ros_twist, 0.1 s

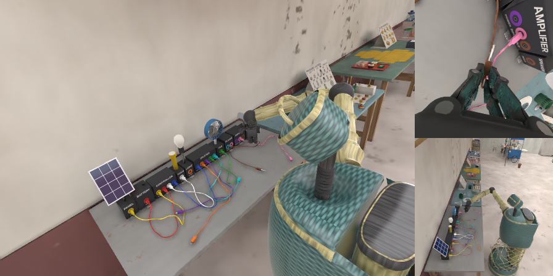R 728 -499 86, 19 -30 -94, 52 -78 35, 12. Base. Camera -153 532 976, 68 -51 -52, -66 -74 -14

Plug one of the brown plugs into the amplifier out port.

twist: {linear: {x: 0.056, y: -0.075, z: -0.046}, angular: {x: -0.25, y: -0.11, z: -1.34}}
gripper: {position: 0.000}
cmd_vel: {linear: {x: 0.000, y: 0.000}, angular: {z: 0.00}}
